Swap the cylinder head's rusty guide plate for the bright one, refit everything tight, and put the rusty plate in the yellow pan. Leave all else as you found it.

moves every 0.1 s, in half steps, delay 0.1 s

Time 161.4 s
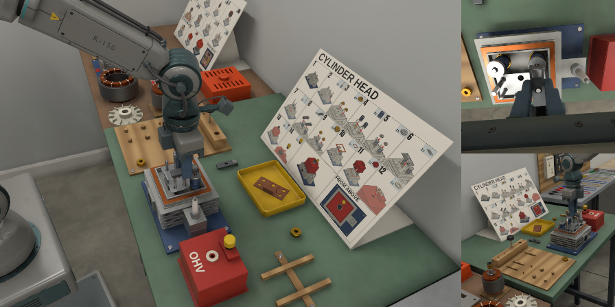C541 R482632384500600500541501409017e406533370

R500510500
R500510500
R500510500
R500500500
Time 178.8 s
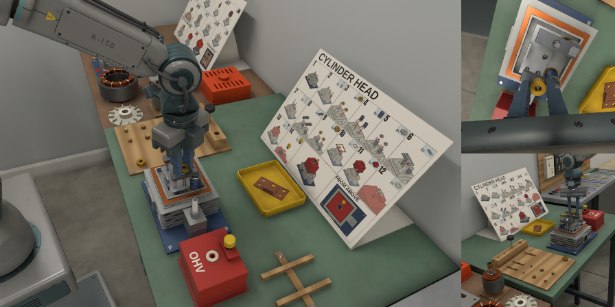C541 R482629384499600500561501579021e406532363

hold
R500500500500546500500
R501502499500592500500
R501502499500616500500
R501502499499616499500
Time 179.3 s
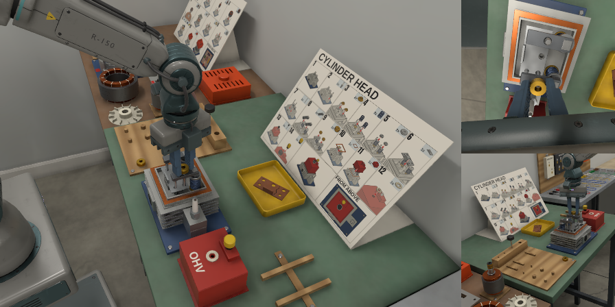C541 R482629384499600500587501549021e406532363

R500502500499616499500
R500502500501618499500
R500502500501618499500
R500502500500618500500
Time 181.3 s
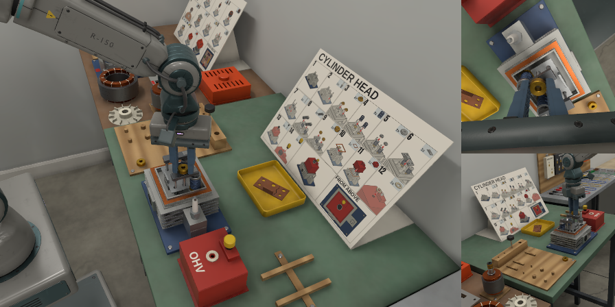C541 R482630384499600500400499503031e405532366

R500500500499394499500
R501500499499390499500
R501500501500390500500
R500498500500390500500
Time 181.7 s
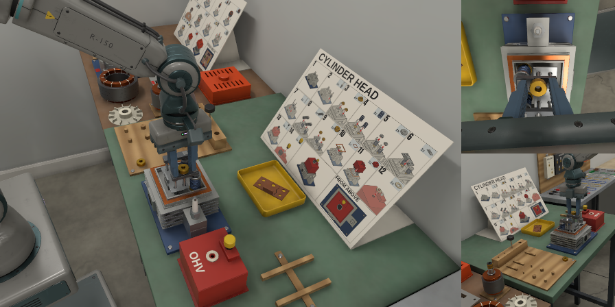C541 R482630384500600500423500436029e405532365

R500498500499390501500
R500500500499390501500
R500500500500392500500
R500500500499392499500
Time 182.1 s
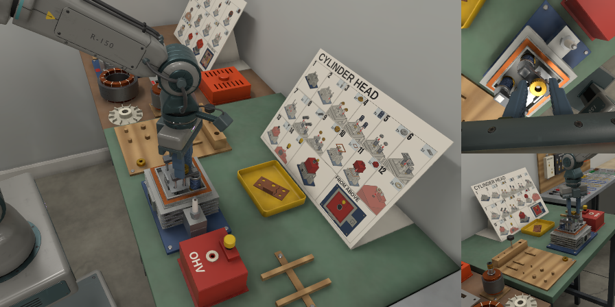C541 R482630384500600500489500401029e406532365

R499500499499390499500
R500500500499390501500
R500500500499390501500
R500500500500390500500
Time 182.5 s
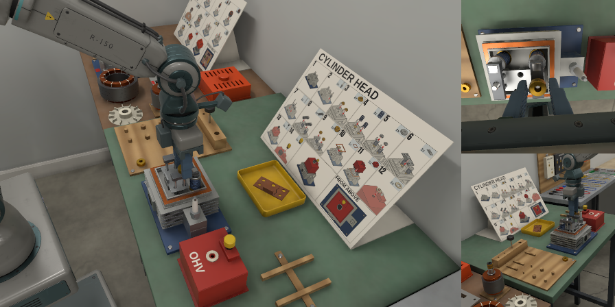C541 R482630384500600500561500421029e406532364

R500500500500390500500
R500500500500392500500
R500500500499390499500
R500500500499390499500
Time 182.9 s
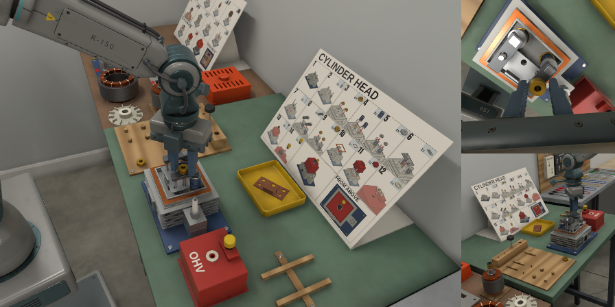C541 R482630384500600500599500485029e406532363

R500500500500390500500
R500500500499398501500
R500500500500434500500
R500500500500480500480
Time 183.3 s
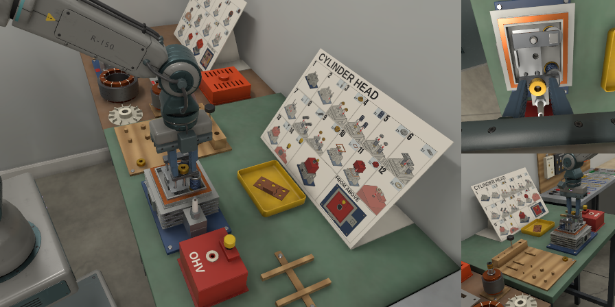C541 R482630384500600500584500555029e406532363

R500500500500538500500
R500500500500582500500
R500500500500604500500
R500500500500610500500
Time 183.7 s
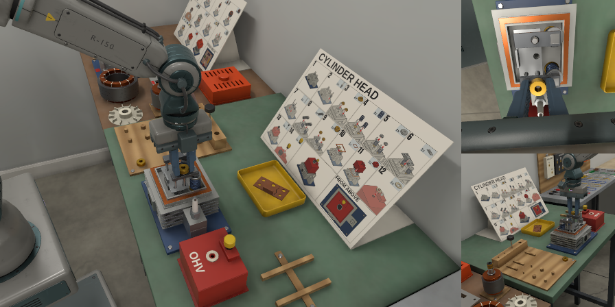C541 R482630384500600500597500525022e406532363

R500500500500610500500
R500500500501610499500
R500500500501610499500
R500500500501610499500
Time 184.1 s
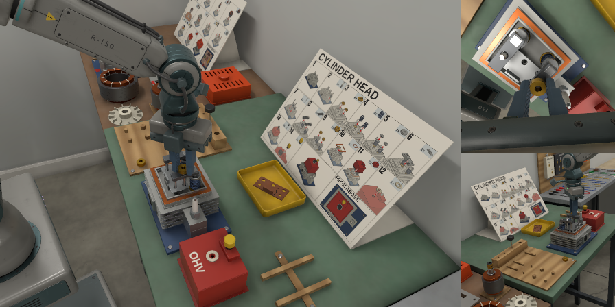C541 R482630384500600500587500451022e406532363

R500500500501610499500
R500500500501610499500
R500500500501610499500
R500500500501608501500
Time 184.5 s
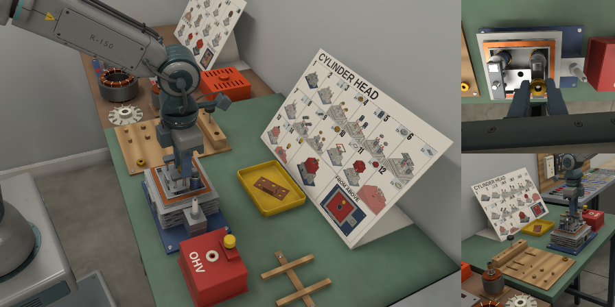C541 R482630384500600500529500404022e405532364

R500500500501610501500
R500500500501610499500
R500500500501610499500
R500500500501610499500e497500511
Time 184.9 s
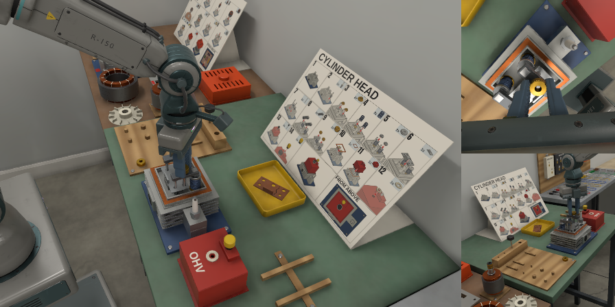C541 R482630384500600499454500411022e405532365

R500500500503610500500
R500500500501608499500
R500500500501608499500
R500500500501602499500
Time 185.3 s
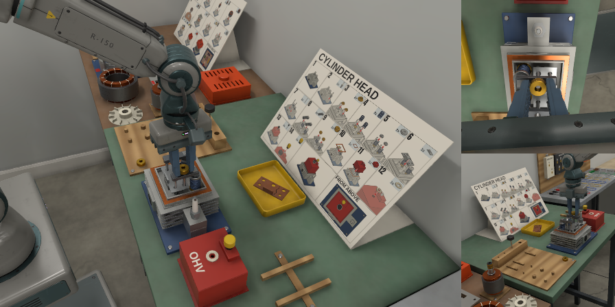C541 R482630384500600499405500467022e405532367

R500500500501568499500
R500500500501528499500
hold
hold
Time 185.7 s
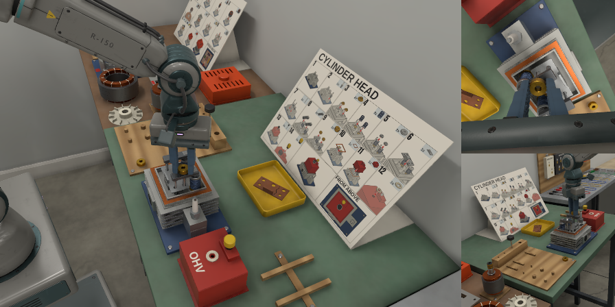C541 R482630384500600500400500507022e405532367

R501500499500458500510
R501500499500414500508
R500500500500392500500
R499500501501390499500
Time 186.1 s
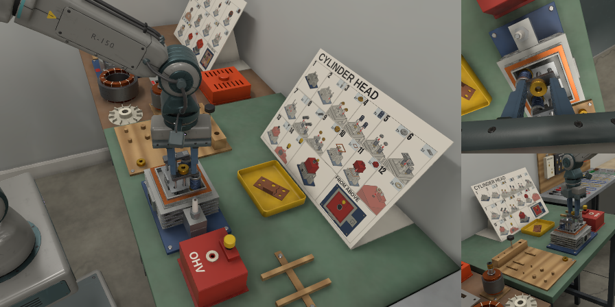C541 R482630384499600500405499470030e405532366

R500500500500390500500
R501500499499390499500
R501500501499390499500
R499500501500392500500
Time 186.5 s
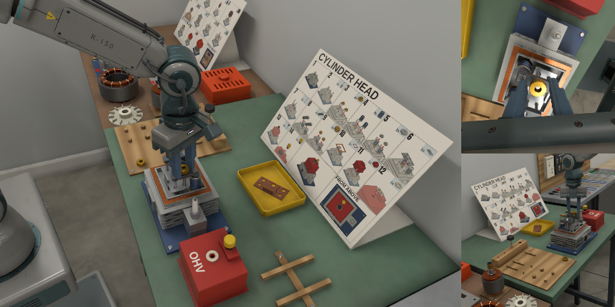C541 R482630384500600500453500412030e405532365

R500498500499392501500
R500498500499390501500
R500500500500390500500
R500500500500390500500
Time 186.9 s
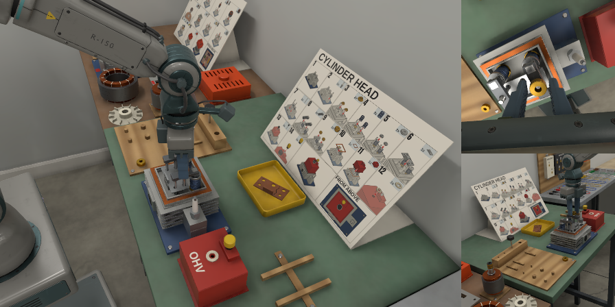C541 R482630384500600500527500404030e406532365

R500500500500390500500
R500500500499390499500
R500500500499392499500
R499500499499392499500
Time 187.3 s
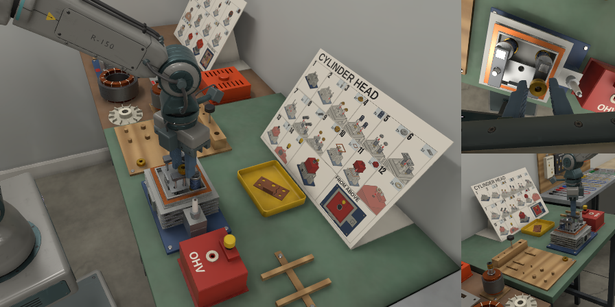C541 R482630384500600500586500450030e405532364

R500500500499390501500
R501500499499390501500
R501500501500390500500
R500500500500398500500
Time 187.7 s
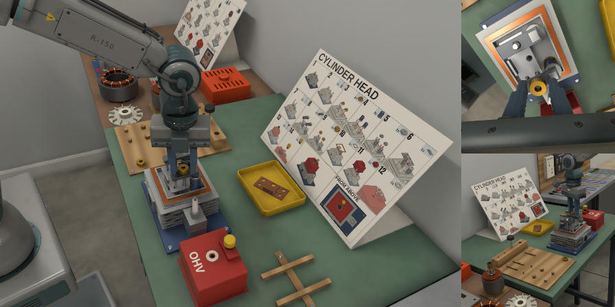C541 R482630384500600500597500523030e406532363

R500500500500434500500
R500500500500480500480
R500500500500538500500
R500500500500582500500
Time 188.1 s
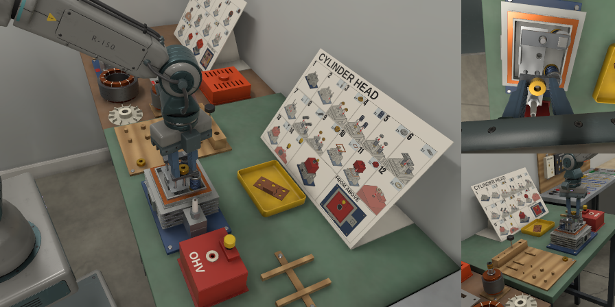C541 R482630384500600500583500556022e406532363

R500500500500604500500
R501500501501610499500
R501500501501610499500
R501500501501610499500
